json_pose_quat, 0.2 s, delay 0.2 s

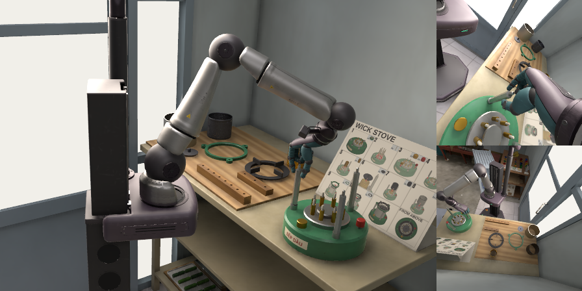R 461 -14 198, 0 0 -100, -35 94 0, 14, tips 15 26 124, 15 67 125, 6 44 74, -10 40 66, -21 39 60. Base. Camera -98 -1204 776, 23 90 -37, 97 -22 6
{"arm": {"position": [0.461, -0.014, 0.198], "rotation": [0.002, -0.177, 0.984, 0.001], "gripper": 0.014, "thumb": [0.015, 0.026, 0.124], "index": [0.015, 0.067, 0.125], "middle": [0.006, 0.044, 0.074], "ring": [-0.010, 0.040, 0.066], "little": [-0.021, 0.039, 0.060]}, "base": [0.000, 0.000, 0.000]}

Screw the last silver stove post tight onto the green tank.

{"arm": {"position": [0.461, -0.014, 0.197], "rotation": [0.001, -0.174, 0.985, 0.001], "gripper": 0.009, "thumb": [0.015, 0.029, 0.125], "index": [0.016, 0.062, 0.125]}}
